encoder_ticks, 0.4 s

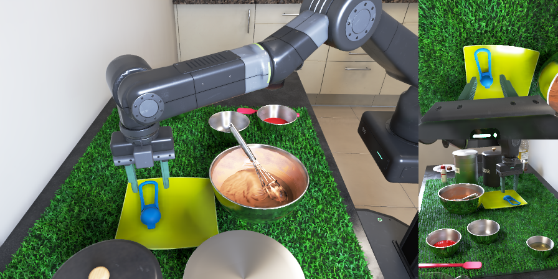R joints -29 73 21 0 86 -75, 750 309 83, 0 0 -100, -97 -24 0, 52. Torso joints 449. Camera 588 759 509, 7 -82 -57, -100 -7 -2
1718,2875,2292,2047,3024,1194,52,449

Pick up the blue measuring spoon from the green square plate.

1714,2915,2249,2047,3029,1180,52,449
